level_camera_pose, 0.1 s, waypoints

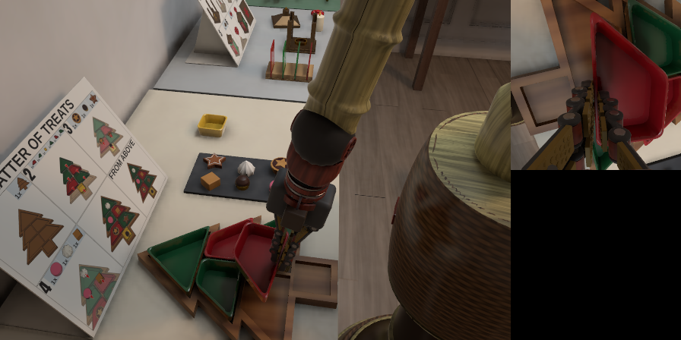R 52 600 476, -14 99 7, -94 -16 30, 4. Camera 1481, 1 65 76, 100 -1 0
R513650369486599507406484530004

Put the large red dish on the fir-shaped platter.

R516652359485599504403485518000
